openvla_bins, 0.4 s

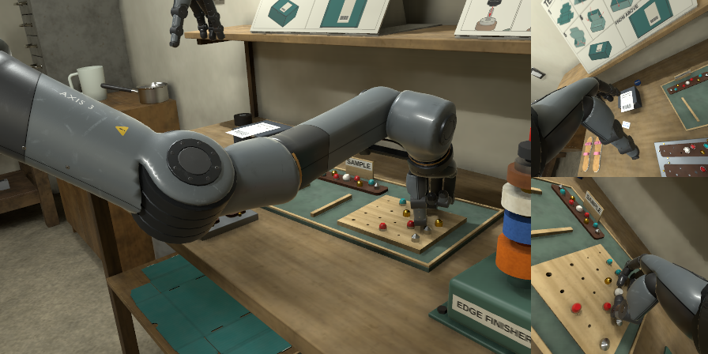R 265 70 822, 8 94 34, 49 -34 80, 7, tips 17 29 108, 25 63 109, 6 44 75, -13 40 66. L -134 -272 954, 8 93 35, -57 33 -75, 96, tips 17 13 122, 29 -106 123, 6 -107 125, -18 -107 121. Camera 392, -8 -93 -35

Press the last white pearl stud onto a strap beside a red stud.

129 130 129 128 128 128 14 128 124 128 127 123 128 128 128 128 128 128 128 128 128 128 128 128 128 255 128 128 128 128 128 128 128 128 128 128 128 128
